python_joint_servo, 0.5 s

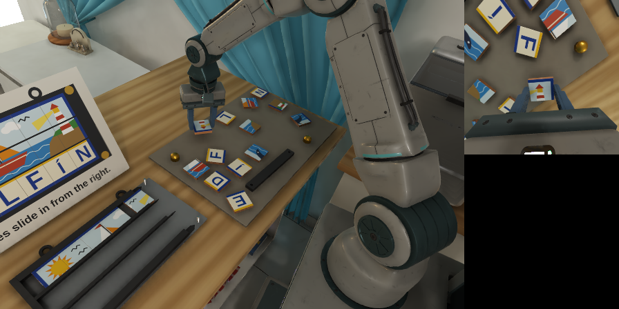R joints 35 39 18 97 -16 46 -145, 562 -203 56, 1 -1 -100, 70 71 0, 49. Torso joints 474. Camera 189 395 626, 29 -66 -70, -87 -48 9
arm.servo_j([0.609, 0.688, 0.315, 1.690, -0.283, 0.799, -2.530])
arm.gripper.move(0.049)
torso.move(0.474)

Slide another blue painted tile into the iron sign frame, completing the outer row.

arm.servo_j([0.419, 0.610, 0.166, 1.772, -0.139, 0.766, -1.885])
arm.gripper.move(0.039)
